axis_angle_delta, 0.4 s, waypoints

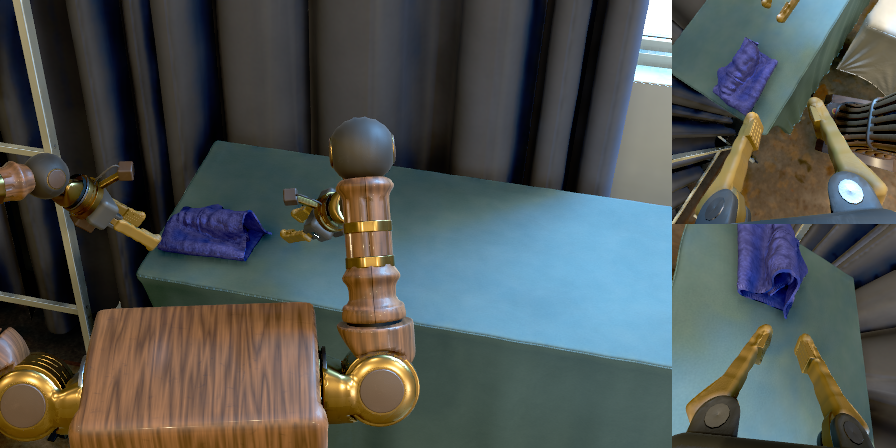R 539 -131 822, 55 52 -65, 83 -45 34, 30. L 440 129 905, 26 -61 -75, -90 -43 4, 58. Camera -972 -125 2041, 78 -4 -63, -5 -100 0

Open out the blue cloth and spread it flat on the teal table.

right position: 4.8 6.3 -3.4; rotation: 0.46 0.06 -0.88 9.5
left position: -0.1 0.8 0.3; rotation: -0.36 -0.46 -0.81 7.1
